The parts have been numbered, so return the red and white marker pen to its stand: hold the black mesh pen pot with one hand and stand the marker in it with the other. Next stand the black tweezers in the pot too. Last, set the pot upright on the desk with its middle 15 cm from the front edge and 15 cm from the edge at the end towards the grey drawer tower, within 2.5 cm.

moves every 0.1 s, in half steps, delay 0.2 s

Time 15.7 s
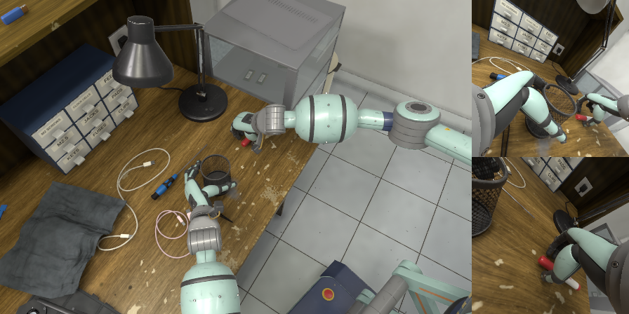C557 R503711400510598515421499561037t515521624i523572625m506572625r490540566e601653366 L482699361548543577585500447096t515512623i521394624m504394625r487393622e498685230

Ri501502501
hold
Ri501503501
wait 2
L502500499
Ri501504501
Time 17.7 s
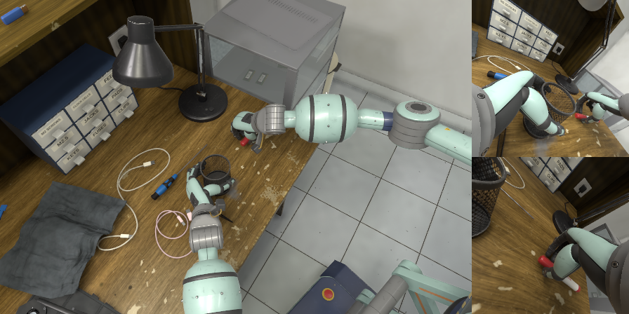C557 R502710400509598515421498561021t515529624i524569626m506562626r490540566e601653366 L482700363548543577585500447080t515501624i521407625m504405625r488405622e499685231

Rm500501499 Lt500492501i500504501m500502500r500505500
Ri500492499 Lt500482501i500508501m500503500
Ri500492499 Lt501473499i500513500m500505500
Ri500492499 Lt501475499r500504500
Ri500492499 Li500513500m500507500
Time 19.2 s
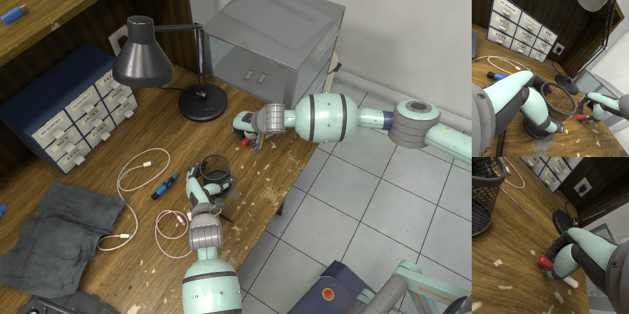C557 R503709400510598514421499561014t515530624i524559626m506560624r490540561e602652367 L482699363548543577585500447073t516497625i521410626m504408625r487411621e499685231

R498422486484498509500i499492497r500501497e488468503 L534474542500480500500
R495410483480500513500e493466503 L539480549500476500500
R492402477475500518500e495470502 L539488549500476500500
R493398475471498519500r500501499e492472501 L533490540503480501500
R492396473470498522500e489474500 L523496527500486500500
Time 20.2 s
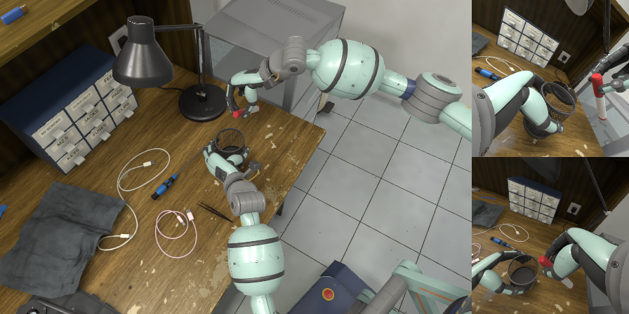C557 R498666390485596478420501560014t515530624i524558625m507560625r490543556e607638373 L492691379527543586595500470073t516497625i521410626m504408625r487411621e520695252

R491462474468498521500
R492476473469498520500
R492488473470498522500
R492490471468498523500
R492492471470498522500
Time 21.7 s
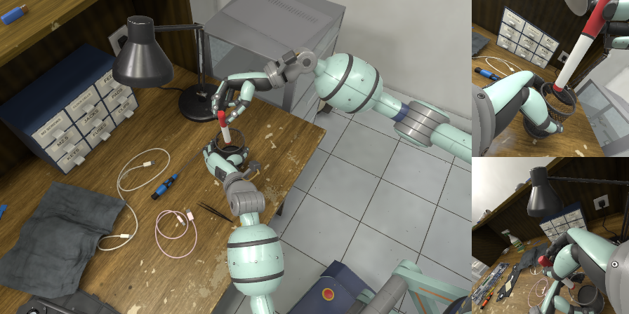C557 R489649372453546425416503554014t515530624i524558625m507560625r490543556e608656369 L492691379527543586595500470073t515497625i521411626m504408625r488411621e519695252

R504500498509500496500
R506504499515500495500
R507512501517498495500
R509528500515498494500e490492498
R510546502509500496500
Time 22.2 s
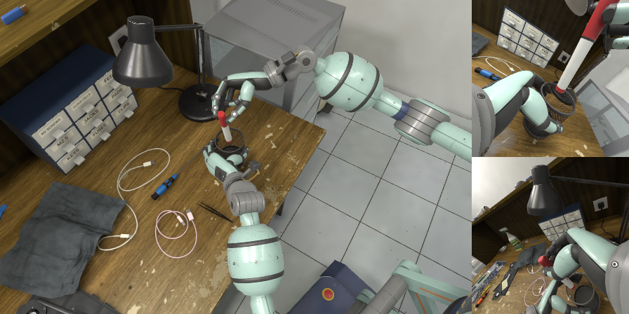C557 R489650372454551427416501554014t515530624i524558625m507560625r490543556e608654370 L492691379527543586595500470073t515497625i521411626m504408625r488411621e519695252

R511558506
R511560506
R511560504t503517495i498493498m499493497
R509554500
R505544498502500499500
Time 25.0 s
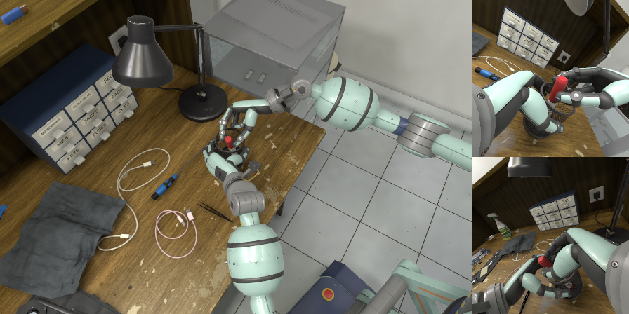C557 R492676375457558431415500553019t516527625i525561626m506562625r490543556e612665367 L492691379527543586595500470073t515497625i521411626m504408625r488411621e519695252

Rt499497499r500498508
Rt499500500
Rr500500504
R504494498
R504488500i500499500
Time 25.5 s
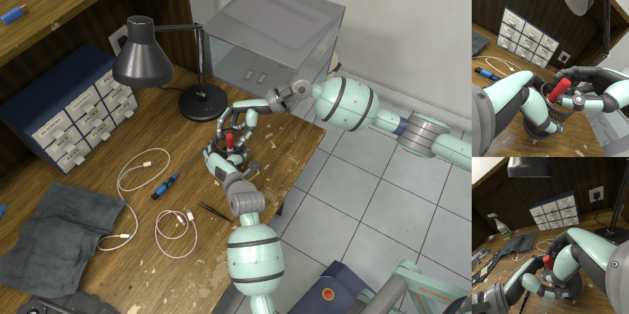C557 R492676375457558431415500553034t515522624i524571625m506571625r490540564e612665367 L492691379527543586595500470073t515497625i521411626m504408625r488411621e519695252

R510478507
R513468514499500503500
R519462524 Lt502477499i500513500m500507500r500504500
R525458533
R529460536
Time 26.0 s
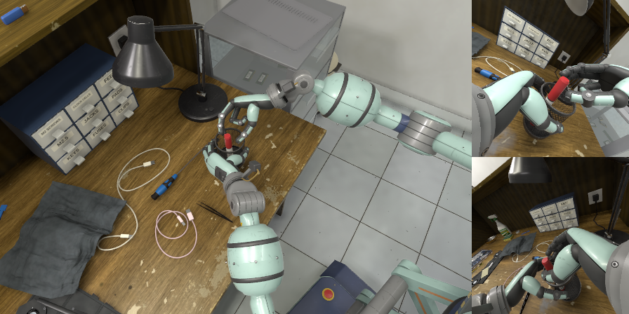C557 R493672377456558431415499553034t515522624i524571625m506571625r490540566e612663368 L492691379527543586595500470073t515497625i521411626m504408625r488411621e519695252

R528468534500498500500
R521480523
R510488509
hold
hold
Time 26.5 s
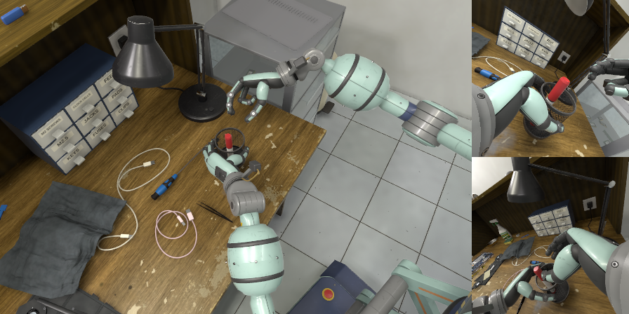C557 R499663386457557430415499553034t515522624i524571625m506571625r490540566e614658371 L492691379527543586595500470073t516497625i521411626m504408625r488411621e519695252

hold
hold
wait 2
R503500497 Lt500477499
hold
hold
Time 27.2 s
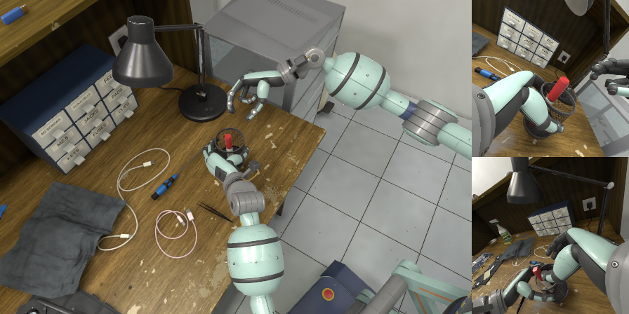C557 R499663387457557430415499552034t515522624i524571625m506571625r490540566e614658371 L492691379527543586595500470073t516497625i521411626m504408625r488411621e519695252

hold
Ri499502501
Rt500492501i498511502m499492496
Rt500480502i496521502m499476477
Rt501473500i494528499m499475462
R505496496t501474498i495524497m502484460
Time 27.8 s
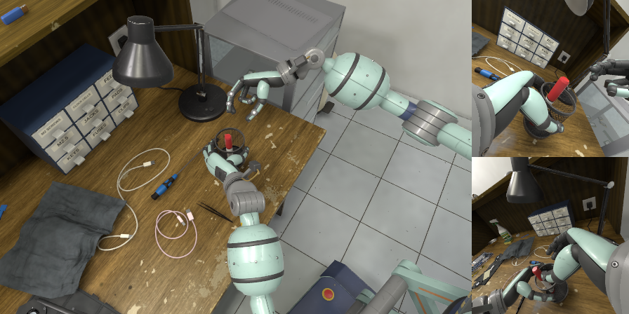C557 R499663387457557430415499552038t515519625i523577627m506566623r490540566e614658371 L492691379527543586595500470073t516497625i521411626m504408625r488411621e519695252

Rt500483497i495514496m502495475
Ri497506498m500498489 Lt499477499
Rm500499494
Rm500500495
R502498495503500501500t500503501i499495501 L499498494501498502500e492490506
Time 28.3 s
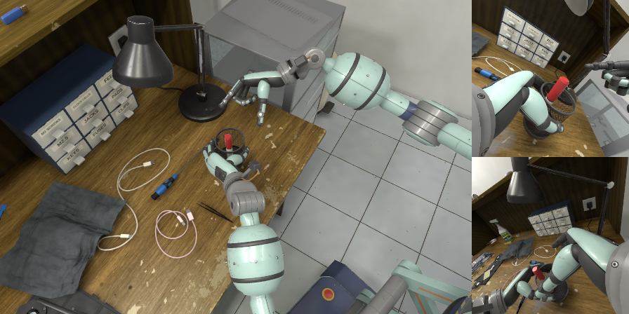C557 R499663386457557430415499552070t515489623i516603625m506543579r490540566e614658371 L492691379527543586595500470073t515497625i521411626m504408625r488411621e519695252

R501500493504498500500t500506501i500491501 L494498485e484488498
R501504487509494500500t500510501i500489501 L482498473500496500500e480490489
R497506479512488503500t500511500i500492499 L466498458502494499500e480496478
R495510474519484505500t500510499i500492494 L454498444502492499500e479500468
R495514469525482507500t500509495i500491490 L443498429500490500500e477500458
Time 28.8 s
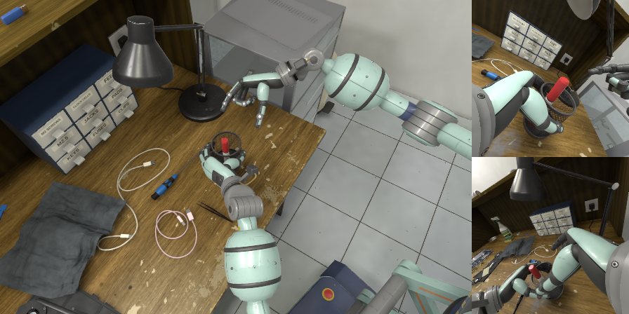C557 R499664385459561432413496549057t515496624i515593626m506544574r490540566e614658371 L489691375525543587596500473073t515497624i521411626m504408625r488411621e517695249

R496518465527478508500t500510488i500490485 L436498419500488500500e474498450
R496518465529476507500t501511484i501491487 L433498416500486500500e475496448
R493518464529478507500t501509487i501491492 L431498417500486500500e476492449
R493518464529478507500t501509492i502490497 L432498419500488500500
R495520463529476507500t500510497i501490499 L435498421500488500500
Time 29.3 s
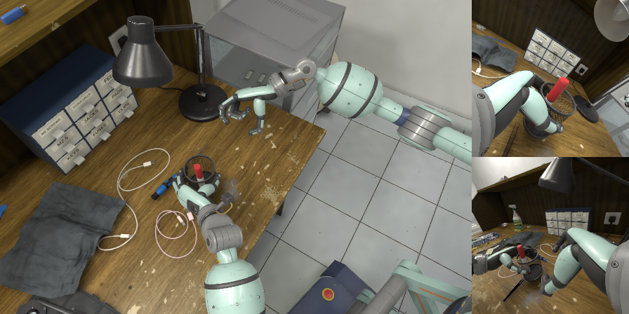C557 R497670377467574441406481528033t516513611i516578609m506544574r490540566e611660369 L471691355515542589599500484073t515497624i521411626m504408625r488411621e512696233

R495518463529476507500t501510499i501495500 L441498425500488500500
R495518463529478507500t501506500i500499500 L450498437500490500500
R495518463529478507500t500500499i500497499m500500499r500500499 L460498450500492500500e484488479
R495520463528478505500t499494500i500498500m500499500r500501500e473492488 L475498467500494500500e487488490
R495518463528476505500t499498500 L491498484e492494508
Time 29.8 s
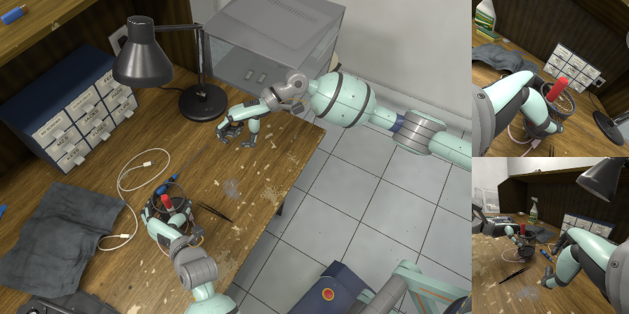C557 R494677368473586457405470500016t517526606i517569608m506544574r490540566e608661367 L454691336505542590600500494073t515497624i521411626m504408625r488411621e508695217

R496516465529476507500t500503500m500500501r500500501
R497520462529478507500t501504500
R496520465529478507500t501505500
R495522463529476507500t501503499i501495498m500500499r500500499 Lt501477500
R495520463529476507500t500501500i500499500m499500500r500500499
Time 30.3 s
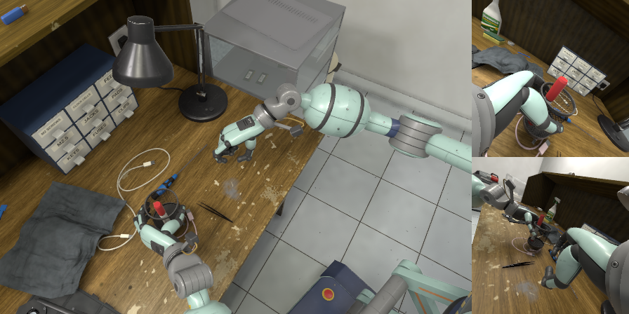C557 R492683360475594477410468470015t517525606i517567608m506543574r490540566e606662365 L452692333504543590600500496073t515497624i521411626m504408625r488411621e507694214

R497520462529478507500i500499500m499500500
R497520462527478508500t500500501i500502501m500500501r500500501
R497520462527476506500
R495520463528476505500i500501500
R495522463529478507500
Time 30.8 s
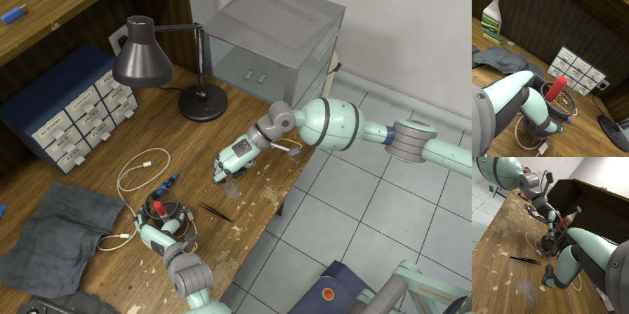C557 R490690351471596497422474443012t517527606i518565608m506543574r490540566e603664363 L452691333504543590600500496073t515497625i521411626m504408625r488411621e507694214

R497522464529478507500
R497520464529476507500
R497522464529478507500
R497528469527480506500 L501498497
R500530474521482504500
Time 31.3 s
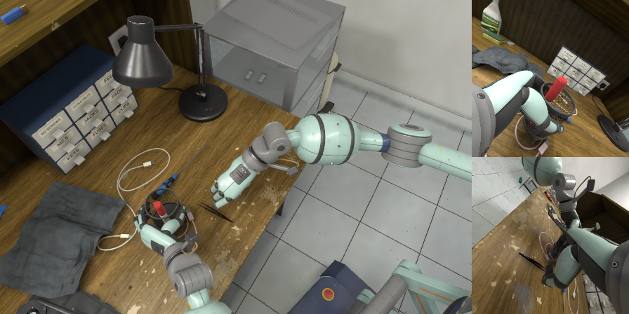C557 R488696342463591516439489422012t517528607i518566608m506543575r490540566e600665360 L452691333504543590600500496073t515497625i521411626m504408625r488411621e507694214

R499528478515488504500
R502522484510492502500
R502518490 Lt502476499i499513500
R503510497503498501500
hold
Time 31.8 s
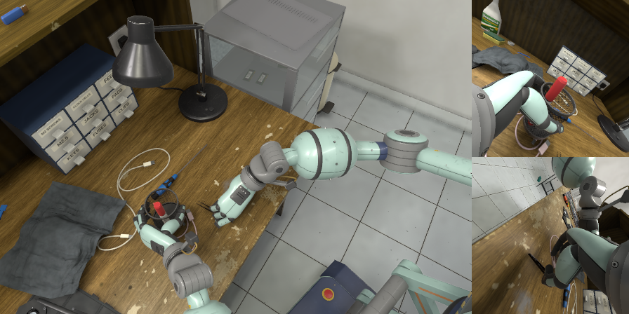C557 R487704337457587525449500414012t517528607i518566608m506543575r490540566e599667357 L452692333504543590600500496073t515497625i521411626m504408625r488411621e507694214

R504498498
hold
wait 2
R505506496
R507516495500498500500
R507528495500496500500
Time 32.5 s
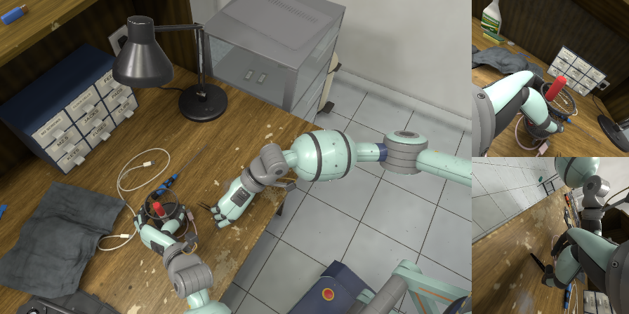C557 R487705337457586526450500414012t517528607i518566608m506543575r490540566e599668357 L452692333504543590600500496073t516497625i520411626m504408625r487411622e507694214

R507534495499496498500 Lt500477499
R505534496
R504528498
R504520498
R502514499
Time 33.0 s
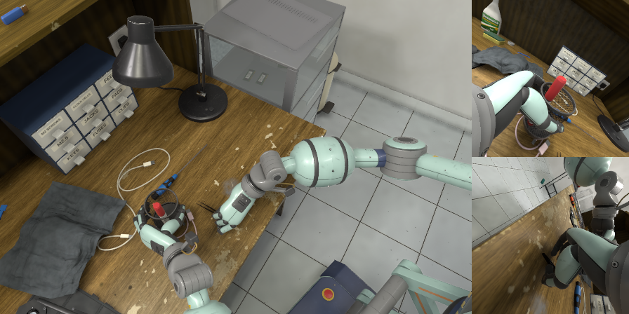C557 R488714336457587524452500412012t517528607i518566608m506543575r490540566e600671355 L452692333504543590600500496073t516497625i520411626m504408625r487411622e507694214

R504512498500500500500
hold
Ri500501502
Ri499501502
Rt501501501i500500502
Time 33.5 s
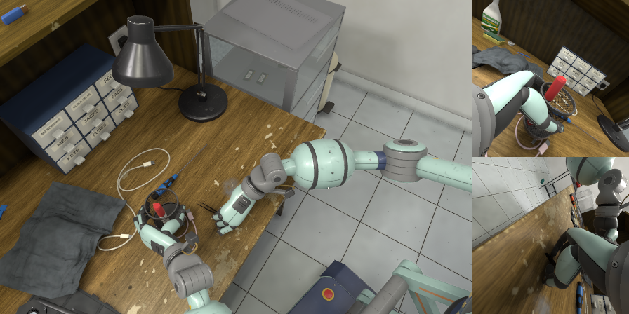C557 R487715336456587524452499412011t517528606i518566606m506543575r490540566e600672354 L452691333504543590600500496073t516497625i520411626m504408625r487411622e507694214

Rt501504501i500496502
Ri500496501 Lt499477499i500513500
Rt501504500
Rt501503500i501496501
hold
Ri501496501
Rt500502500i500496500
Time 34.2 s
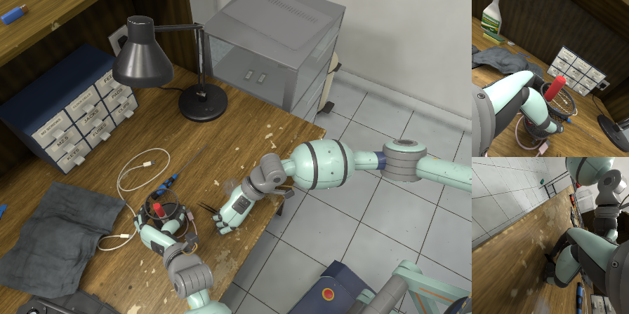C557 R487715336456587523452499412006t517532606i518563607m506543575r490540566e600672354 L452691333504542590600500496073t515497625i521411626m504408625r487411621e507694214

R506512504i500496501
Rt500502500i500496501
Rt500502501
Ri500496501
Rt501502500
Rt501502500i500496501
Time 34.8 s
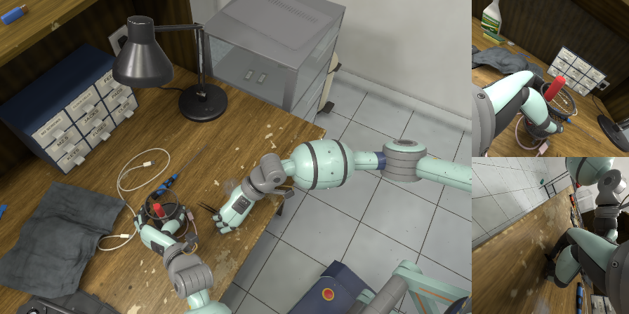C557 R487715336456587523452499412001t517536606i518559607m506543575r490540566e600672354 L452691333504542590600500496073t515497625i521411626m504408625r487411621e507694214

Rt501502500i500496501
Rt501502500
Rt500502500i500496501
Rt500503501
Rt501501499i500499500m500500499r500500499
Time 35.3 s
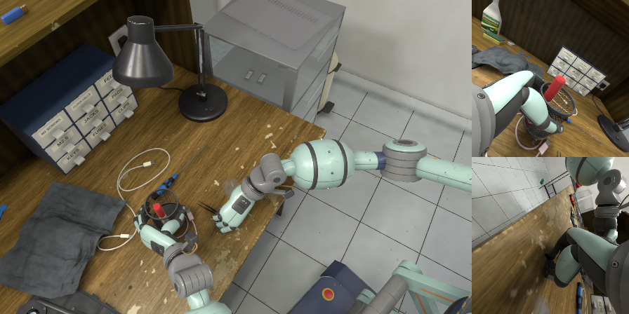C557 R487715336456587523452499412000t517538606i519555607m506543575r490540566e600672354 L452691333504542590600500496073t515497625i521411626m504408625r487411621e507694214

Rt501505496i501495497m500500497r500500497
Rt502509493i502491494
Rt502510494i502490495m500500497r500500497
Rt502509495m500500497r500500497
Rm500500497
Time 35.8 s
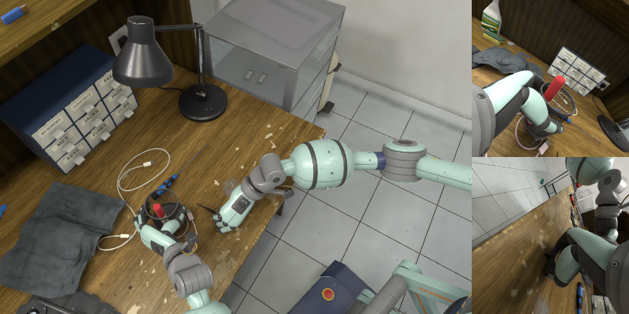C557 R487715336456587523452499412000t517540604i519555606m506543572r490540564e600672354 L452691333504542590600500496073t515497625i521411626m504408625r487411621e507694214

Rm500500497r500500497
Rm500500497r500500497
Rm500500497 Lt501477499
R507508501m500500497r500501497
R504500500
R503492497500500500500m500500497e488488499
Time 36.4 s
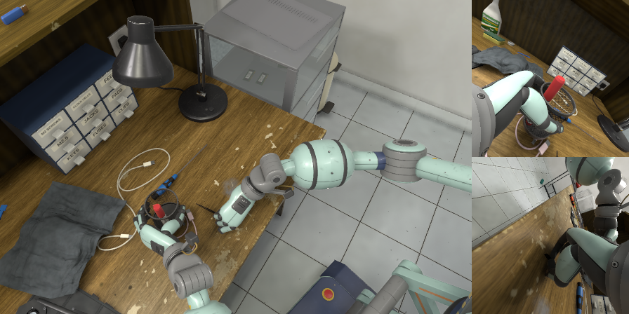C557 R487715336456587523452499412000t517540605i519554606m506544567r490540559e600672354 L452691333504542590600500496073t515497625i521411626m504408625r487411621e507694214

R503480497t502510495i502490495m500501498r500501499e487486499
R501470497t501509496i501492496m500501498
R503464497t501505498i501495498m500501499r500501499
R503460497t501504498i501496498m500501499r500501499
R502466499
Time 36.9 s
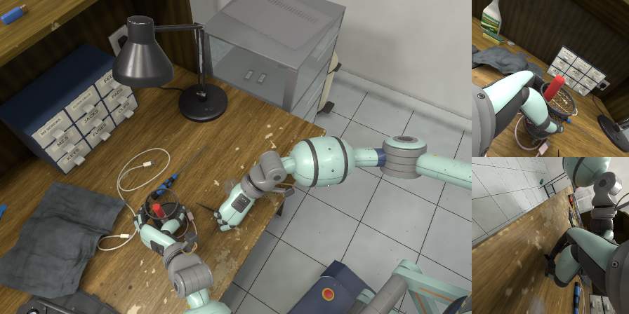C557 R487712336456587523452499412000t517540606i519554607m507544563r490542557e599670355 L452692333504543590600500496073t515497625i521411626m504408625r487411621e507693214

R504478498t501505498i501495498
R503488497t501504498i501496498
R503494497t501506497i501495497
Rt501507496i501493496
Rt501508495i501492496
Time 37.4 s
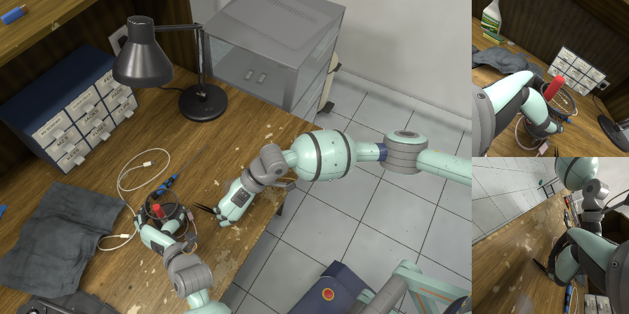C557 R487705336456587523452499412000t518541605i520552607m506545562r490543556e599667357 L452692333504543590600500496073t515497625i521411626m504408625r487411621e507694214

Rt501509495
R502500499499500498500t501504498i500498498m500500502r500499502
R498502501496498495500t500495500i499507500m500499507r500499505
R493506503492498492500t500488501i498514501m500499507r500498509
R492510506492498491500t500487502i498514501m500499509r500498508
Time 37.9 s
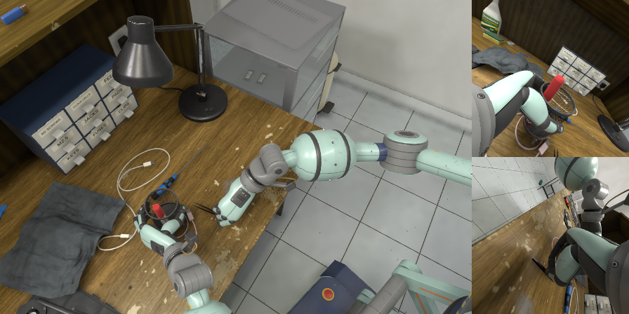C557 R487705336456587523452499412000t517541605i519551607m507545563r490543556e599667357 L452692333504543590600500496073t515497625i521411626m504408625r487411621e507694214

R490510507491496489500t500490502r500499505
R490510507491494489500t500496500i499503500m500500504r500500502
R495510502492496491500r500500501
R498508501495498493500i500499500
R500510500497498497500
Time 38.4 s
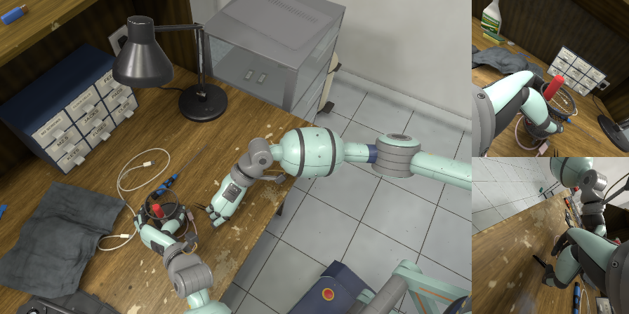C557 R484708338464592514455496411012t517528607i517567607m507544573r490540565e592665352 L452692333504543590600500496073t515497625i521411626m504408625r487411621e507694214

R503514497
R505520498
R505520498e483494486 Lt502477499m500507499
R505518496e482488488
R504510498e482490488
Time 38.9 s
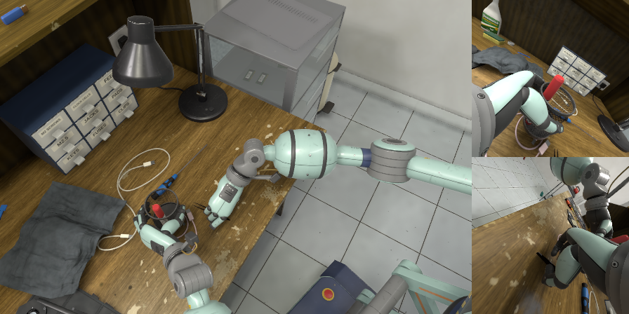C557 R483713338467594510456494410012t517528606i517566607m507544574r490540566e589665349 L452692333504543590600500496073t515497625i521411626m504408625r487411621e507694214

R506508499
hold
Rt501499502
Ri500500501
Rt501500502i500499501
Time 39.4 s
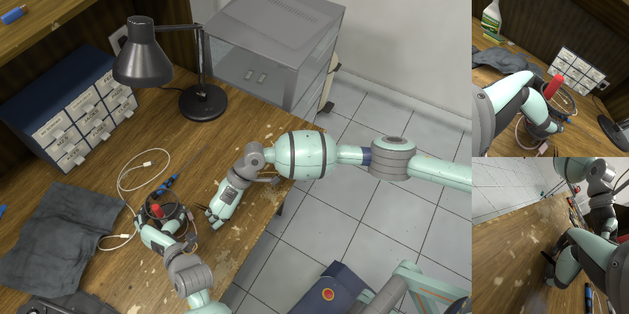C557 R483715338467594510456494410011t517529605i517566607m507544574r490540566e589664350 L452691333504543590600500496073t516497625i521411626m504408625r487411621e507694214

Rt501504501i501496500
R504508498i501495500
hold
R505508498i500496501 Lt500477499
Rt501502501i500496501
Ri500496501
Rt501503501i501496501
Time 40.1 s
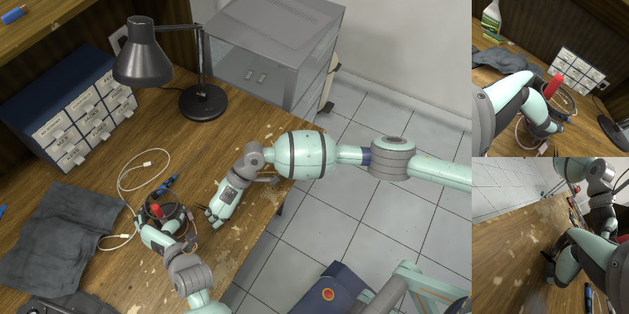C557 R483715338467594510456494410006t517532605i518562607m507544574r490540566e589664350 L452691333504543590600500496073t516497625i521411626m504408625r488411621e507694214

Rt501503501i501495501
Rt500503501
Rt500503500i500496500
Ri500496500 Lt499477499m500507500r501505500
Rt501503500
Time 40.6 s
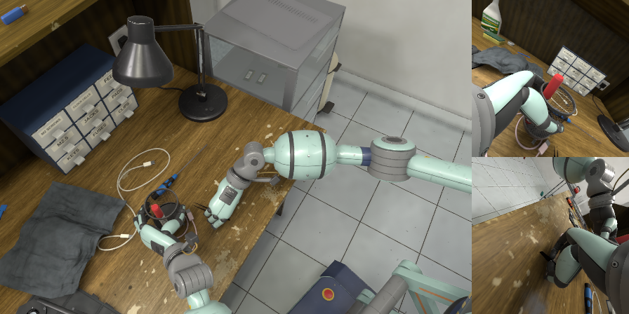C557 R483715338467594510456494410000t517535606i519556607m507544574r490540566e589664350 L452691333504542590600500496073t516497625i521411626m504408625r487411621e507694214

Rt501500500i500499500
Rt501502498i500497498m500500498r500500497
Rt501504497i501495497m500500497
Ri501495498m500500497r500500497
Rt501504499i501495499m500500497r500500497
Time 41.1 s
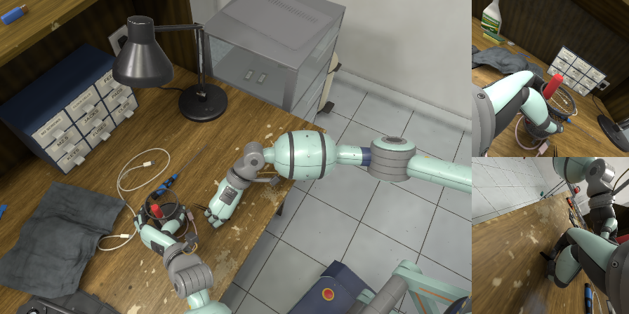C557 R483715338467594510456494410000t517537605i519554606m507544573r490540565e588664350 L452691333504542590600500496073t515497625i521411626m504408625r488411621e507694214

Rm500500497
Rm500500497r500500497
Rt501505498i501495498m500500497r500501497
R508506499m500500497
R506500499m500500497r500501497
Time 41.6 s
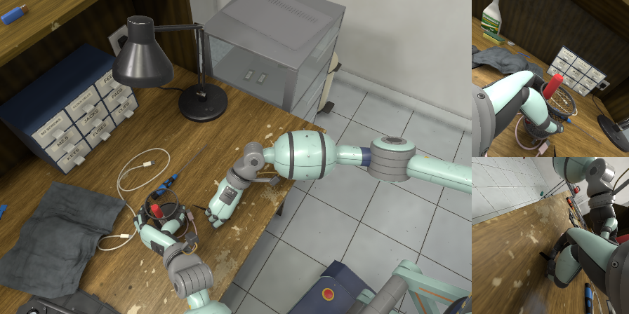C557 R483715338467594510456494410000t517538605i520553606m507544568r490540561e588664350 L452691333504542590600500496073t515497625i521411626m504408625r488411621e507694214

R505492498e483486490
R505484496500500500500m500500497r500501498e484482494
R505474498t501504498i500495498m500501498e486480497
R505466498t500502499i499497499r500501499
R504462498t500501500i499498500m500500501r500501500
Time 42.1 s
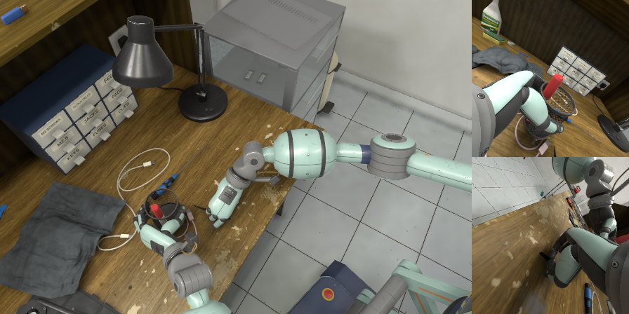C557 R483714337467594510456494410000t517538605i520552607m507544564r490542557e588662351 L452692333504543590600500496073t515497625i521411626m504408625r488411621e507694214

R503464497r500500501
R503470497t501502499m500500502r500500502
Rt501503499i501497499r500499502
hold
R505496498
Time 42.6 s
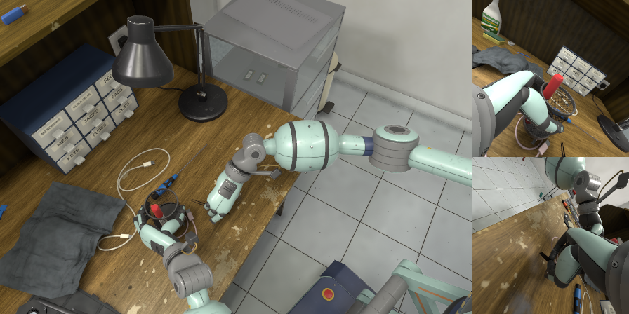C557 R483706337467594510456494410000t517537606i519553608m507544564r490543557e589658354 L452692333504543590600500496073t515497625i521411626m504408625r488411621e507694214

hold
hold
R504492498
R504488500497502499500
R506478504493504499500
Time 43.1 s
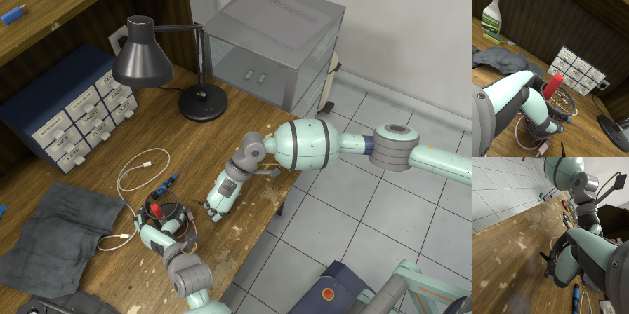C557 R483705337467594510456494410000t517537606i520552608m507545565r490542558e589658354 L452692333504543590600500496073t515497625i521411626m504408625r488411621e507694214

R510468507489508496500
R511458510483512492500
R512452517478516490500
R515450520475518487500
R516448521472518486500
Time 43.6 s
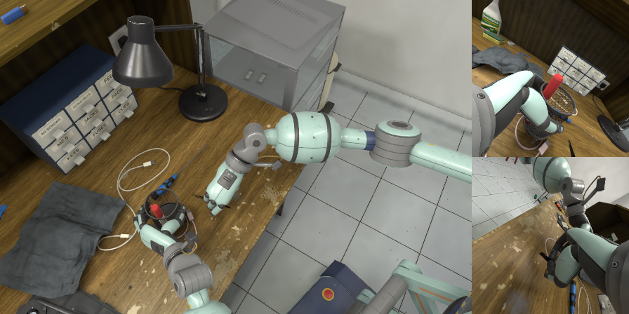C557 R484699339471596503451488414000t517537606i520552608m507545565r490542558e589656356 L452692333504543590600500496073t515497625i521411626m504408625r488411621e507694214

R516448521472520486500
R516448521472520486500
R516448521472520486500e486470497
R517448523472520486500
R517450523472520486500
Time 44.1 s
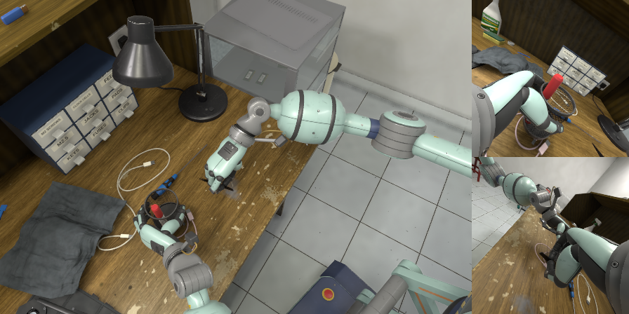C557 R487685345483597482434475429000t517537606i520552608m507545565r490542558e590651358 L452692333504543590600500496073t515497625i521411626m504408625r488411621e507694214

R516450521472520486500
R518450521472520486500 Lm501507500r500504500
R518452521473520488500
R518456521473520488500 L507498501
R518462521472520486500i500497498m500499501 L514498507
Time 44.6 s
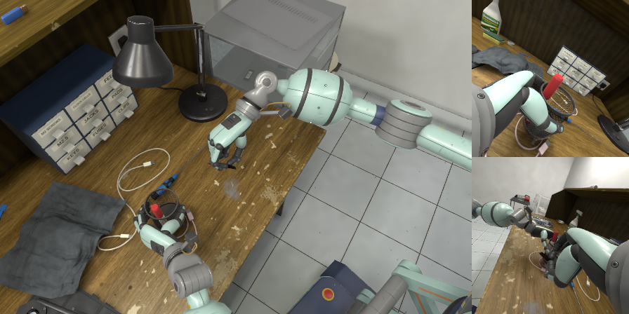C557 R490672352490591459418469451000t517537606i520552608m507545565r490542558e592646362 L452692333504543590600500496073t515497625i521411626m504408625r488411621e507694214

R518470521470520487500 L529498516
R518478521470520487500 L542496525
R520484520472522486500 L560496537
R520488520472522486500 L570496546e530518559
R518488521472520486500 L579498551e534518562
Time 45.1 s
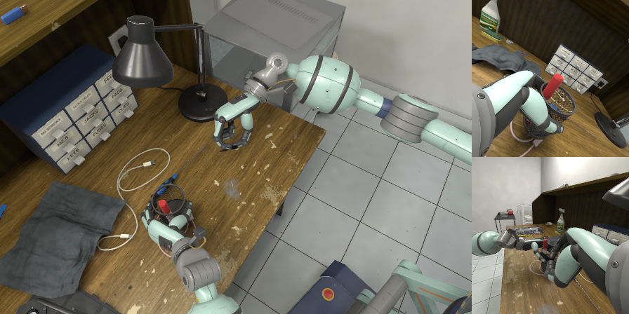C557 R494662358492577437407471477000t517537606i519552608m507544566r490542558e596645365 L457692337504542590600500496073t515497624i521411626m504408625r488411621e510696217

R518488521473520488500 L582496552e538518566
R519488518473520488500 L582498553e543516568
R520488520472520486500 L582496553e543510568
R520488520472520486500 L582496553e529502561
R520488520472520486500e506498504 L580496552t501477500e501488552
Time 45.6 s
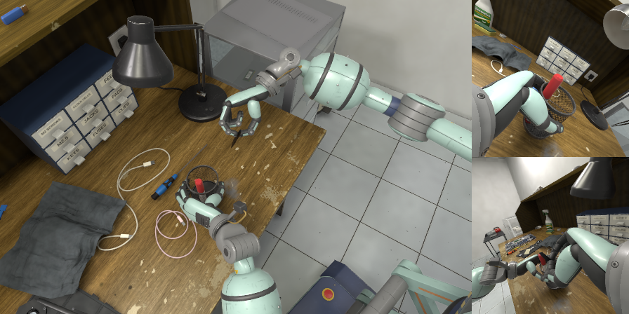C557 R497659364487559421402481502000t517537606i519552608m507544566r490542558e602649368 L478691351504542590600500496073t515497624i521411626m504408625r488411621e521703231

R517488519473520488500 L573496547e483478547
R517488519473520488500 L561496539e479476542
R515496515475518489500 L548498529e478478536
R514502511481514491500 L535498520e480480529
R511506506486510493500 L517498510e486484519
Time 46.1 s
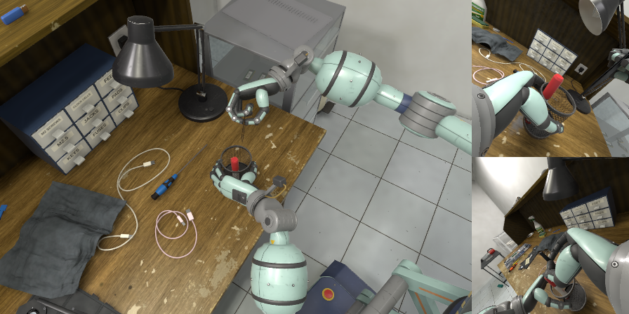C557 R501655370477539411403498524000t517537606i519552608m507544566r490542558e611651372 L498691365503542591600500496073t515498625i521411626m504408625r488411621e524701243

R508506503492506497500 L504498500
R506504499
R505500496497500499500
hold
R503496497
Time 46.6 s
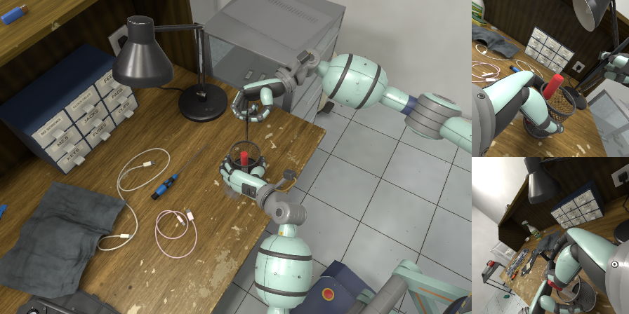C557 R502657373472529409405507532000t517537606i519552608m507544566r490542558e615654373 L502691368504542590600500496073t515498625i521411626m504408625r488411621e521699245

hold
hold
hold
L503496497
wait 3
R503508497
R503522497
